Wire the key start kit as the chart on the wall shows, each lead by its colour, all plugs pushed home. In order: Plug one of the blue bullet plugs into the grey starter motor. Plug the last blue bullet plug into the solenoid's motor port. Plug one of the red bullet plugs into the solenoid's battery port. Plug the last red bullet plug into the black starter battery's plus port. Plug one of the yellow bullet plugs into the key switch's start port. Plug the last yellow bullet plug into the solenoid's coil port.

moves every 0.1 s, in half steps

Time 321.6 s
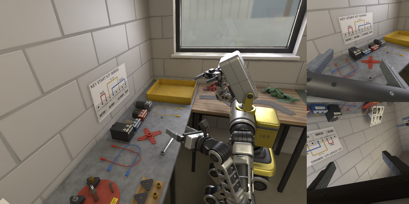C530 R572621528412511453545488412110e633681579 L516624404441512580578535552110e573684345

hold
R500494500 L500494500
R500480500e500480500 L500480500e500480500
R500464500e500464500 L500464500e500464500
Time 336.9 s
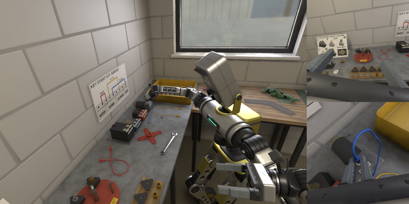C530 R472685588461571558583500556012e563663565 L537614334404512526529535589110e619674323

R500516500
R500520500
R500524500
R500528500
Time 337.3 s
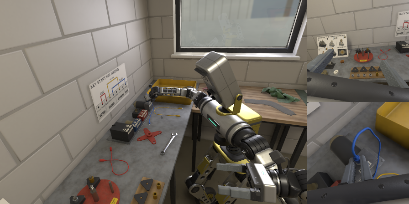C530 R471687588460570559583500556012e563663565 L537615334404511526529535589110e619674323

R500528500
R500518500
R500508500495500496500
R500498500
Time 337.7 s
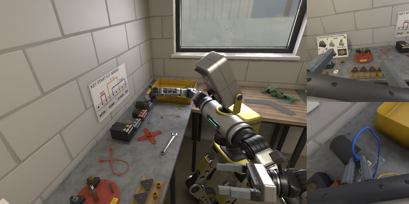C530 R471688588461570559583500556012e563663565 L537615334404512526529535589110e619674323

R500496500
hold
hold
R500494500500500500514
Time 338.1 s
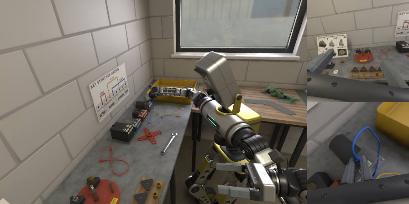C530 R471688589462572558583500556012e563663565 L537614334404512526529535589110e619674323

R502494499501500502511
R502494499501500502500
R502502499
R506494491
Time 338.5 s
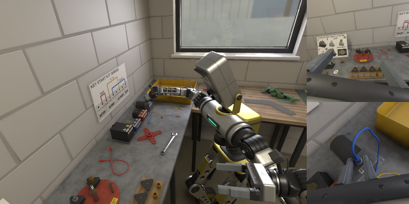C530 R472687588461572558583500556023e563663565 L537614334404512526529535589110e619674323

R518476476
R535458458489502498500
R553448443469506497500
R557458434450510493500
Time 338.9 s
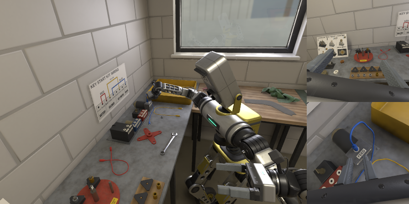C530 R480678578463580548585507553023e564665565 L537614334404512526529535589110e619674323

R546484429433514489500
R523508422425516485506e480474506
R498522417423518481500e475460509
R480526415424520476511e464458507
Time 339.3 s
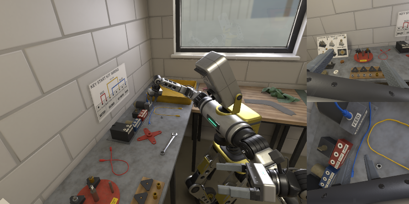C530 R483680562477597503592520535036e560662565 L537614334404512526529535589110e619674323

R471526416426520475500e459466503
R473528419426520472506e462468501
R475532423426520472500e467468500
R480540429430518470506
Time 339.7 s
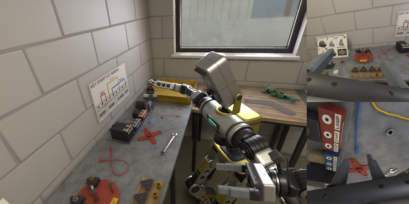C530 R478686547492592461598515514042e552654566 L537614334404512526529535589110e619674323

R484550436436514468500
R488550453453512476500
R492546474475508488500
R497532488489504495500
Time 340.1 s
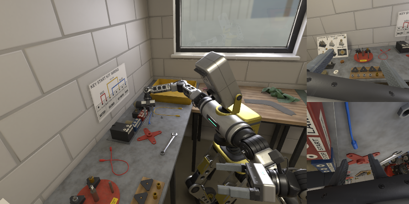C530 R476697536503573432600500503048e546647565 L537614334404512526529535589110e619674323

R498516497
hold
hold
R500500500
R498510494501500502484
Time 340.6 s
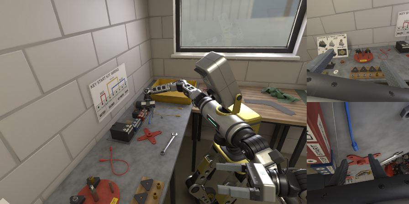C530 R476698536502572431600499503048e545646565 L537614334404512526529535589110e619674323

R497530485499500503500
R497544481498500501493
R499544484500500500500
R499534491
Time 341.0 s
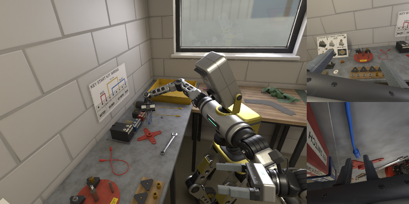C530 R475705533502572431600500503027e542643564 L537614334404512526529535589110e619674323

R501522497
R500512500
hold
hold
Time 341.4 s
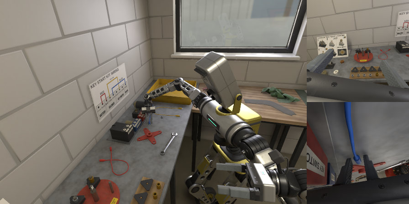C530 R475708532502572431600500503027e541641564 L537614334404512526529535589110e619674323

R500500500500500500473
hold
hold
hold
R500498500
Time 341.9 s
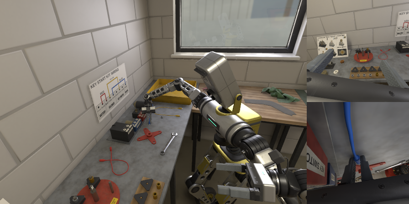C530 R475708532502572431600500503013e541641564 L537615334404512526529535589110e619674323

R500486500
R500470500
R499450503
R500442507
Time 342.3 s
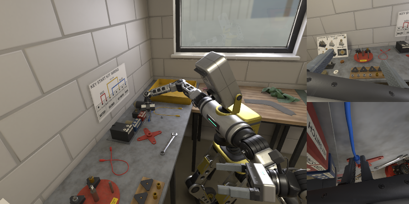C530 R475701533502572431600501503013e544645565 L537614334404512526529535589110e619674323

R502460506
R501484502
hold
hold
hold
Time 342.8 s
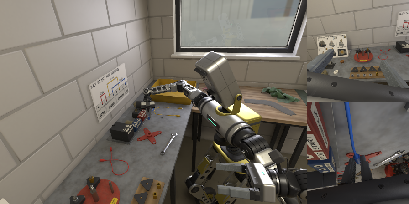C530 R475697533502572431600500503013e545647565 L537614334404512526529535589110e619674323

R499486498505496511500
R496470498512490526500
R494462499523482542500
R492464503533476553500e537542502
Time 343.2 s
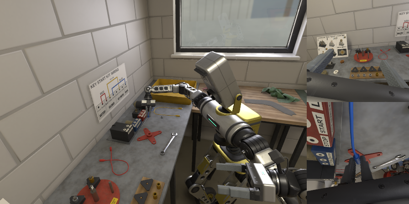C530 R475692533493578438598517511013e550654566 L537614334404512526529535589110e619674323

R491466504537474557500
R489466502539472556500
R489464502540470553500
R489464502543470551500
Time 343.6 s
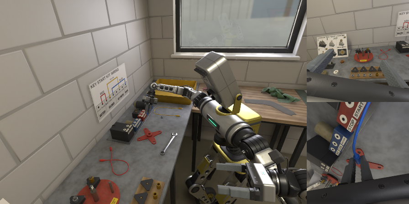C530 R473685534473585455582545535013e557661565 L537614334404512526529535589110e619674323

R490466499546470548500
R489468495550470546500
R486476490553470544500
R481486486556472542500
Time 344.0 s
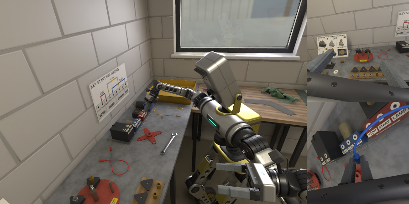C530 R470678533450584477553550568013e560665565 L537614334404512526529535589110e619674323

R475502488557474539500
R468514495558474536500
R465520502561476534500
R461522507560480532500e505484504
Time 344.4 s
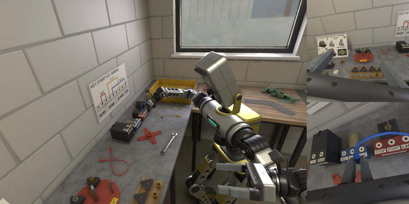C530 R464680532428569502523521595013e562665565 L537614334404512526529535589110e619674323

R451530506546486522500
R444538506528492513500
R454534506
R470524505
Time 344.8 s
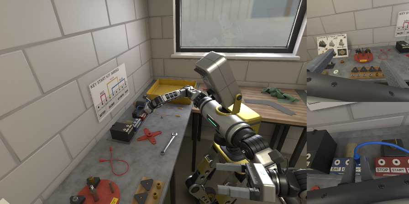C530 R453687533420559512515500599013e558659566 L537615334404512526529535589110e619674323

R486510504500500500500
hold
hold
hold
R500502500
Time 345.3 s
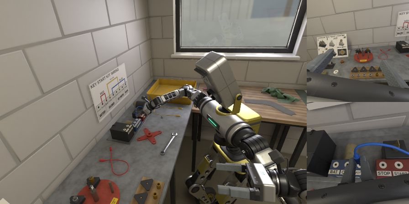C530 R452688533420559512514500599013e556658566 L537614334404512526529535589110e619674323

hold
R500500500
hold
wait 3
R498512501
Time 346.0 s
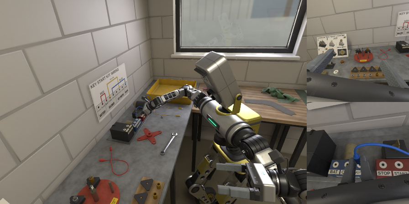C530 R452688533420559512514500599013e556658566 L537614334404512526529535589110e619674323

R498524501
R498526501
R500520500
R501516497
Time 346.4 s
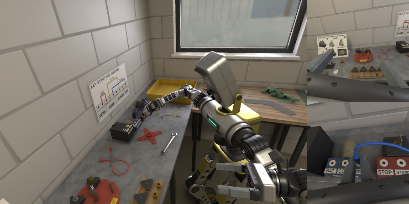C530 R451693534420559512514500599013e556658566 L537614334404512526529535589110e619674323

R502520499
R502524499
R502526499
R500526500
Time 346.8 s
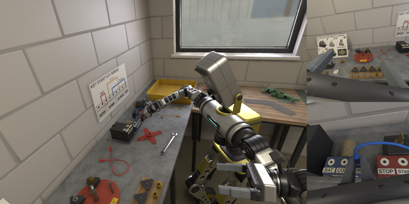C530 R451695533419557512515500599013e556658566 L537614334404511526529535589110e619674323

R500516500
R500506500
R502496499
R502494499
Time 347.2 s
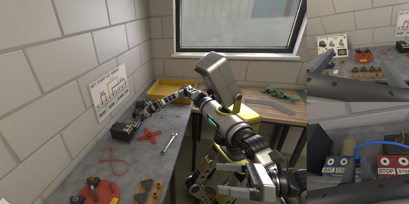C530 R451695533420559512515500599013e556658566 L537615334404512526529535589110e619674323

hold
hold
R502494499500500500514
R502494499500500500510
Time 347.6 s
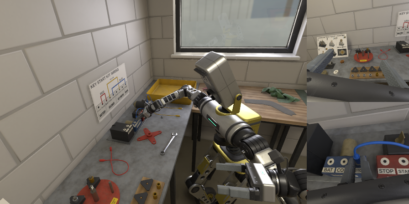C530 R451695533420559512515500599026e556658566 L537614334404512526529535589110e619674323

hold
hold
R503500501
R519490500
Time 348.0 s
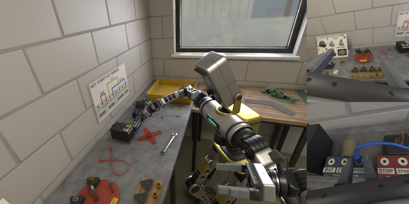C530 R451694533420559512515500599023e556658566 L537614334404512526529535589110e619674323

R539476501
R565454507499500496500
R583440517498500487527
R591436529497500478500
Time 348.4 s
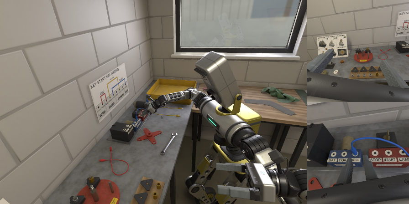C530 R462687534422561511515500599025e568666565 L537614334404512526529535589110e619674323

R590438534496500472500
R586440536496500469500
R581444535496500472500
R559458528497500481500
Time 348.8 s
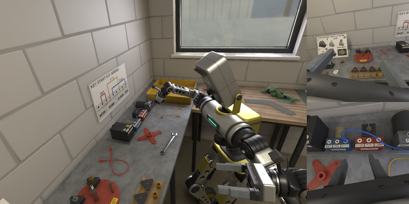C530 R481674541435576510515500599050e573668564 L537614334404512526529535589110e619674323

R535474520499500488500
R515488512
hold
R500500500499500498500
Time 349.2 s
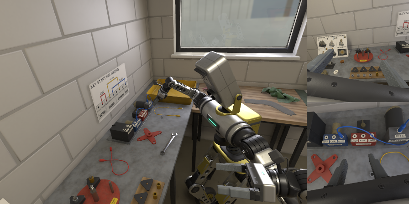C530 R488669545441580509514500599050e574668564 L537614334404512526529535589110e619674323

hold
hold
B499500499
B495500493
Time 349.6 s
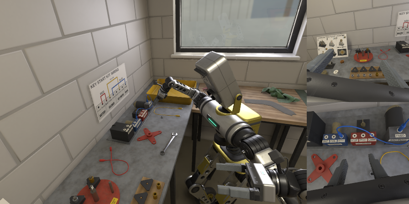C530 R488669545441580508515500599050e573668564 L537615334404512527529535589110e619674323

B488500482
B479501469
R504500502 L501498502 B471501456
B464502445
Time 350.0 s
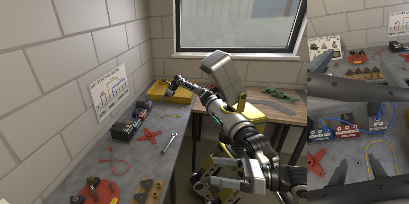C530 R504669555442581513523500597050e591668567 L535615341407512534536535586110e616674323

R504500502 L501500502 B458502436
L501500502 B453503430
R503498501 B451503426
L500500500 B450504423
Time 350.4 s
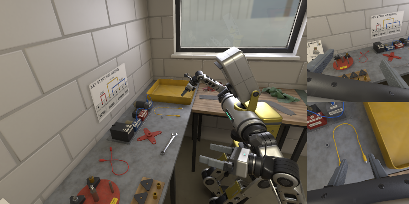C530 R555669577447580526544500590050e636668568 L535614361417512555555535576110e610674324

B450504423
R500500500 B451503426
B455503432
B460502439
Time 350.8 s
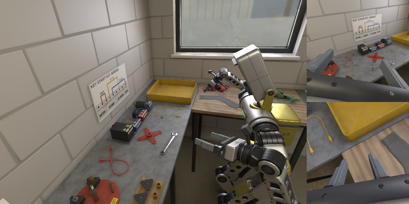C530 R604669585453580537562501578050e682668559 L539614379431512571570535562110e604674327

B466502448
R497500499 L499500498 B473501459
B482501471
L499502498 B490500484
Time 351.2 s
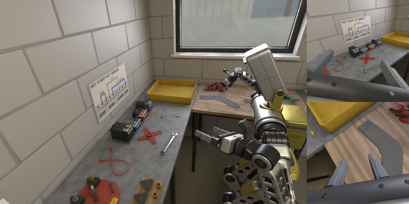C530 R630669585458580542571500571050e708668549 L542614387439512579576535554110e601674329

R494502499 L499502498 B500500492
B511500487
B523499473
R499502503 L495502503 B534498458
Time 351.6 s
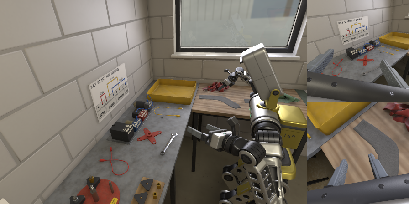C530 R631669587459580544574500568050e710668548 L536614393442511581579535551110e593674333

L496500505 B543498445
B550497435
B555497429
R501500502 L499500503 B558496426
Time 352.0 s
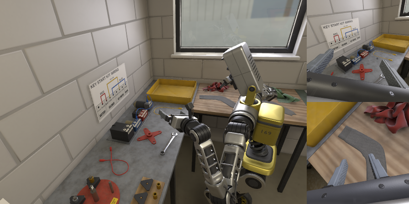C530 R640669599468580550585500553050e710668545 L511614425458512590587535536110e556674355

B559496426
B556496429
B551497435
B544497444
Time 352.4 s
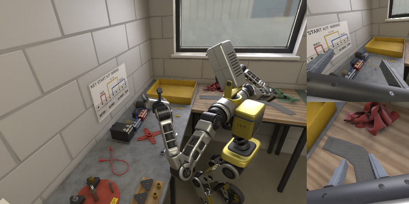C530 R654669610481580556595500532050e709668542 L488615471480512597592535515110e519674389

B535498455
R500500500 B524499469
L501498494 B512500484
R497498499 L502500492
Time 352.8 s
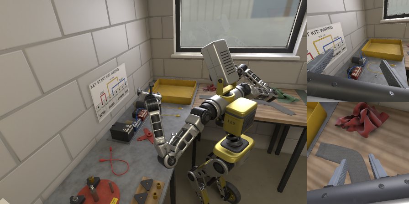C530 R659669614485580557597500525050e709668541 L483615488488512599593535507110e504674407

hold
hold
R500502500
hold
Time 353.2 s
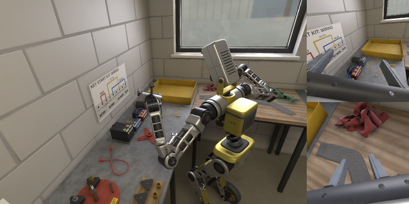C530 R659669613485580557597500525050e709668541 L483615486488512599593535508110e505674407

hold
L497504499500500500488
L481520493498498497500
L458540484493498493488
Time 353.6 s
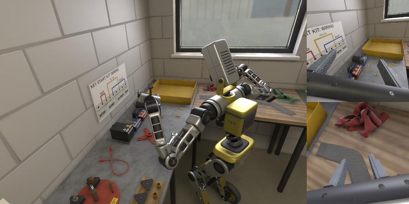C530 R659669613485580557597500525050e709668541 L480617486487513598594534508086e505675407

L433566475487496487500
L415586470481492482487
L409594467477488479500
L408596465477486479488
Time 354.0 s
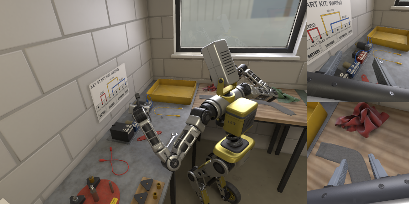C530 R659669613485580557597500525050e709668541 L463635479484528595597523510061e508678406

L408596465477486479500
L409598467477486479487
L409598467476484482500
L409598467477482484500
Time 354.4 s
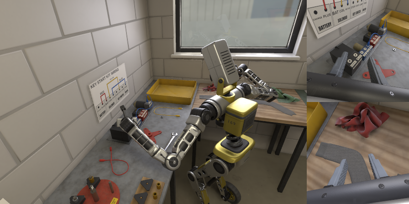C530 R659669613485580558597500525050e709668541 L443656472480546586598511517048e508676404

L410598469477480484500e487468492
L411600470477480484500
L413602474477478484500
L415602477480478484500
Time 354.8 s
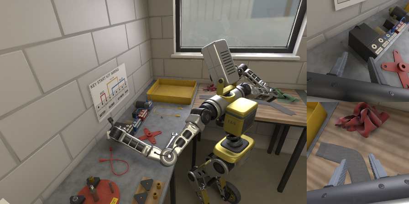C530 R659669613485580558597500525050e709668541 L425678466476562574595502530048e504668404

L424602483483480489500
L435596488486484493500
L456572495492488496500
L474544500497494499500
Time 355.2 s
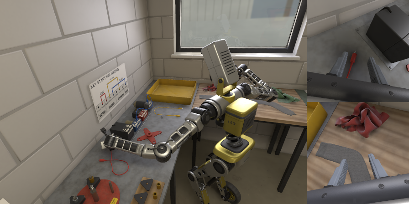C530 R659669613485580557597500525050e709668541 L413696464473569567592499539048e498662408

L491520504
hold
hold
L498500501
hold
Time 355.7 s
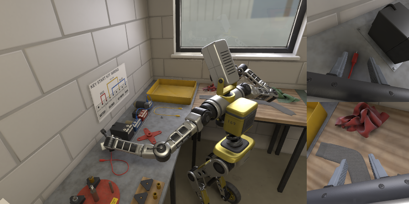C530 R659669613485580558597500525050e709668541 L412698464472569566592500539048e497663409

hold
L498504504500506500496
L496510505500512500500
L493512504500516500500
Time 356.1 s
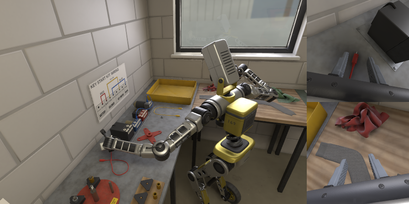C530 R659669613485580558597500525050e709668541 L412699465475569568594500535044e496662411

L492510503498516501488
L494514506
L498524508500504500495
L498532511
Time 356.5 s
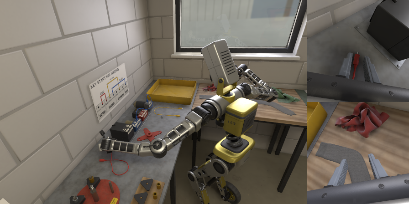C530 R659669613485580558597500525050e709668541 L411702466480569569596500528027e493663416

L498534511
L497526507
L498516501
hold
